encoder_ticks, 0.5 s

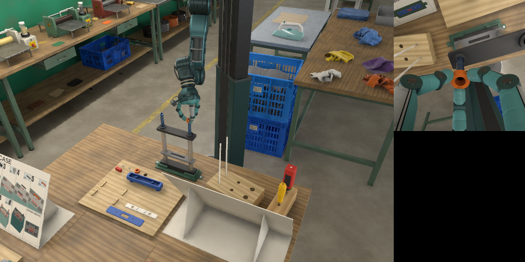R joints -55 17 117 17 -96 160, 289 353 351, 1 0 -100, -13 -99 0, 23, tips 0 -19 152, 18 11 152, -17 10 152. Torso joints 809. Base. Camera 723 1502 1166, -31 -75 -59, -92 39 -2
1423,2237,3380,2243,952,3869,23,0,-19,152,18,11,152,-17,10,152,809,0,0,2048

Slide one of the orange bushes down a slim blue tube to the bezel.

1423,2221,3364,2242,983,3859,9,0,-13,150,10,10,149,-11,8,149,808,0,0,2048
